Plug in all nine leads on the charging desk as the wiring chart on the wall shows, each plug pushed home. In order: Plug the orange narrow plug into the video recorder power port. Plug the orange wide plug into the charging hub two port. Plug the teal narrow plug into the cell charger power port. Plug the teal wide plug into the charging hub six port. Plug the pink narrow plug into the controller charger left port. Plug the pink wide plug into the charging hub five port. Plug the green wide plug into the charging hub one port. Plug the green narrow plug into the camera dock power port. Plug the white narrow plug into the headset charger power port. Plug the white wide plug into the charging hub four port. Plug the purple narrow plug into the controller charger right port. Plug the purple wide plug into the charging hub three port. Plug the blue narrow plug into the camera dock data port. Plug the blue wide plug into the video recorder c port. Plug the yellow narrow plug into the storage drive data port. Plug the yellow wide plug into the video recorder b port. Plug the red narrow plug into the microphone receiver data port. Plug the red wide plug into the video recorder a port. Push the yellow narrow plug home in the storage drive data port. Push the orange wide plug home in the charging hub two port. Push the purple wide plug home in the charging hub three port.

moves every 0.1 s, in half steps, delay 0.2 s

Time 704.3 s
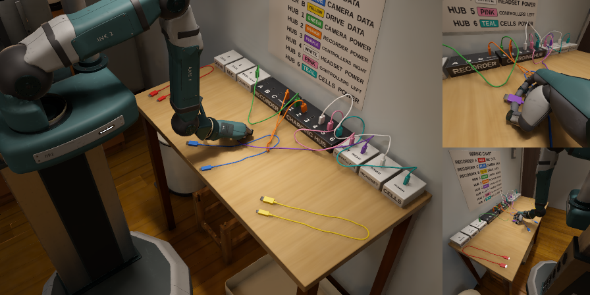C543 R502722506518573566597499474005t517533606i518561607m506544563e466598477

R499508498520510495500
R498506500
hold
Ri501495497m500501500
R500500500500500500500
hold
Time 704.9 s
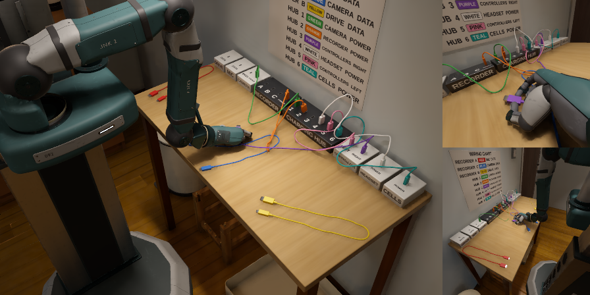C543 R502722506526561574595499468005t518533606i518560608m506544563e467605478

hold
hold
R500500500500500500500
hold
hold
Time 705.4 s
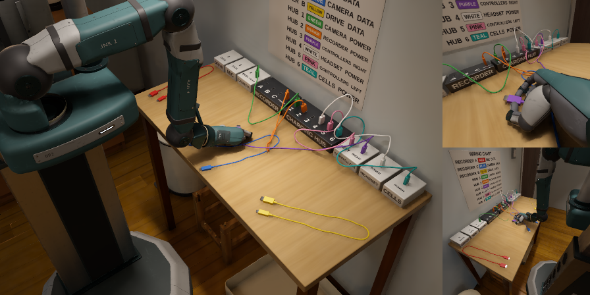C543 R502722506526562574595499468005t518533606i518560607m506545563e467604478

hold
hold
R498502500t500502500i500497499
R498506501504502501500t500499500i500501500
R498508501503502503500t500498500i500502500
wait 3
